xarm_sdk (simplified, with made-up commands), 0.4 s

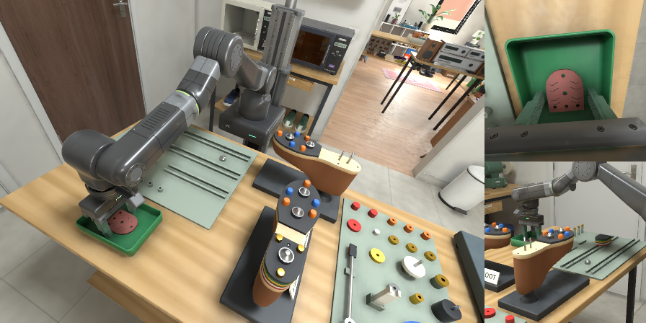R 798 -58 17, 0 0 -100, 100 5 0, 68. Base. Camera 982 286 541, -72 -22 -66, -42 89 15
arm.set_servo_cartesian([797.9, -57.8, 16.5, -179.9, 0.2, 92.8])
arm.set_gripper_position(527)
base.move(0.0, 0.0, 0.0)

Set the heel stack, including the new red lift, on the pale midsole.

arm.set_servo_cartesian([797.8, -57.9, 21.6, -180.0, 0.2, 92.8])
base.move(0.0, 0.1, 0.0)
